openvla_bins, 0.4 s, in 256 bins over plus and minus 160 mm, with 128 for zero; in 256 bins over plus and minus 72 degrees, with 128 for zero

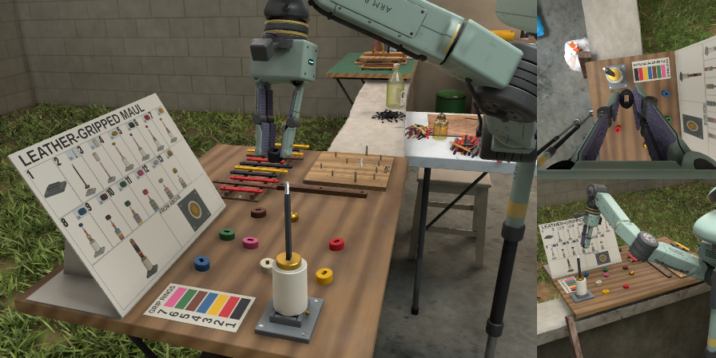R 11 -51 722, -8 99 14, -90 -13 42, 21. Base. Camera 492, -4 -92 -38

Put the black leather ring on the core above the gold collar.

137 145 91 128 118 124 25 128 128 128
